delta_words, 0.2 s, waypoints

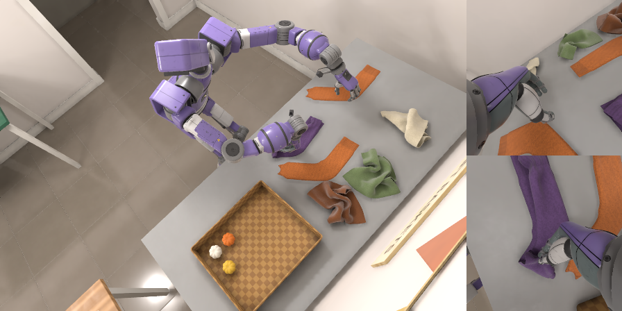R -8 1275 640, -73 68 6, 67 74 -7, 0, tips 14 40 126, 21 51 126, 5 52 126, -13 46 122. L 298 1176 819, 1 100 0, -77 0 63, 47, tips 15 -16 124, 21 -78 125, 4 -78 125, -13 -78 122. Base. Camera 1311, -17 89 42, 98 19 0

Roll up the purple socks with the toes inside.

R right 10 down 5 ccw 1 open 1t504533485i499481492m500491495 L right 0 open 1t500500499i500499500m500500500r500500500 B500500500
